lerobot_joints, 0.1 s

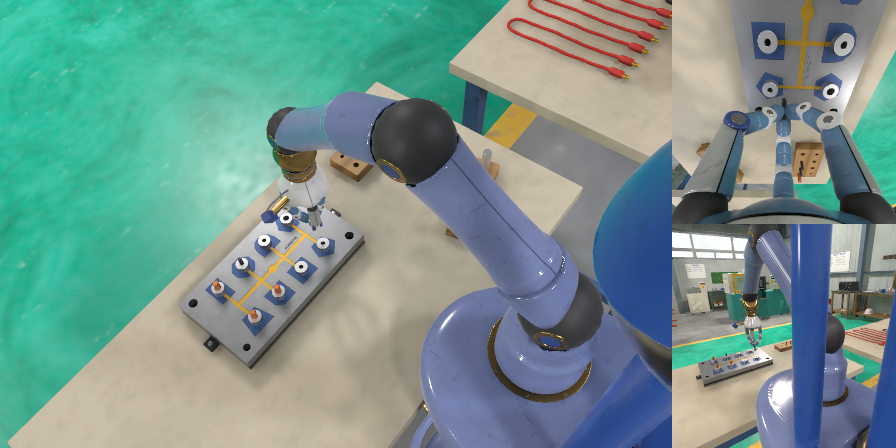R joints -17 33 -20 101 14 48 19, 533 18 970, 1 0 -100, 88 -47 1, 2, tips 0 -8 146, 8 5 146, -9 4 146. Torso joints 587. Base. Camera -5 428 1965, 41 -36 -84, -76 -64 -10
{"j1.pos": -17.3, "j2.pos": 33.3, "j3.pos": -19.9, "j4.pos": 100.7, "j5.pos": 14.4, "j6.pos": 48.1, "j7.pos": 19.2, "grip.pos": 2, "thumb_x.pos": 0.0, "thumb_y.pos": -8.5, "thumb_z.pos": 146.0, "index_x.pos": 8.0, "index_y.pos": 4.8, "index_z.pos": 146.2, "middle_x.pos": -8.6, "middle_y.pos": 4.3, "middle_z.pos": 146.4, "t1.pos": 586.9, "forward.pos": 0.0, "left.pos": 0.0, "turn_left.pos": 0.0}

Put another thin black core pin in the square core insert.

{"j1.pos": -23.1, "j2.pos": 32.3, "j3.pos": -18.7, "j4.pos": 103.0, "j5.pos": 13.3, "j6.pos": 47.3, "j7.pos": 23.5, "grip.pos": 0, "thumb_x.pos": 0.0, "thumb_y.pos": 3.5, "thumb_z.pos": 139.1, "index_x.pos": -7.8, "index_y.pos": -4.1, "index_z.pos": 136.4, "middle_x.pos": 7.7, "middle_y.pos": -4.7, "middle_z.pos": 135.5, "t1.pos": 586.9, "forward.pos": 0.0, "left.pos": 0.0, "turn_left.pos": 0.0}
